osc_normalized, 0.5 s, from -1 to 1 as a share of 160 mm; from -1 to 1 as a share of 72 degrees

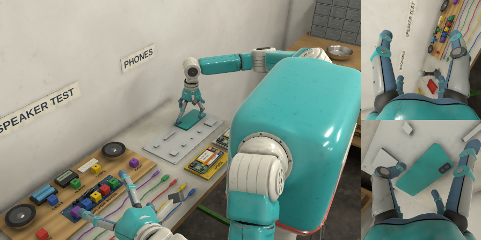R 510 -316 47, 1 0 -100, 99 -11 1, 76, tips 0 -45 123, 92 0 112, 0 44 123, -93 0 111. L 231 468 349, 87 -38 -30, -48 -80 -38, 126, tips 0 73 123, 73 0 123, 0 -73 123, -73 0 123. Base. Camera -139 823 902, 43 -70 -56, -86 -52 -2

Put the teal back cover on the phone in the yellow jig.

[0.039, -0.041, -0.050, 0.000, 0.000, 0.000, -0.21, 0.000, 0.000, 0.000, 0.000, 0.000, 0.000, 0.000, 0.000, 0.000, 0.000, 0.000, 0.000, 0.000, 0.000, 0.000, 0.000, 0.000, 0.000, -1.00, 0.000, 0.000, 0.000, 0.000, 0.000, 0.000, 0.000, 0.000, 0.000, 0.000, 0.000, 0.000, 0.000, 0.000, 0.000]
